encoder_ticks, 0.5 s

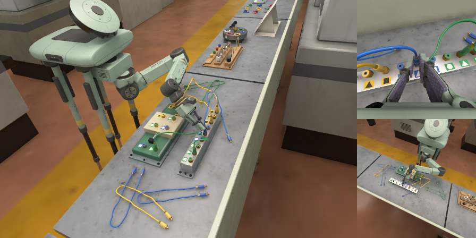R joints -55 105 76 131 114 74 -71, 734 -116 107, 71 -14 -69, -22 -98 -3, 13. Torso joints 593. Base. Camera 1076 -946 893, -38 68 -63, 90 42 -9
1424,3240,2915,3538,3342,2888,1240,13,593,0,0,2048

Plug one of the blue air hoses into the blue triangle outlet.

1438,3229,2943,3518,3329,2882,1258,0,592,0,0,2048
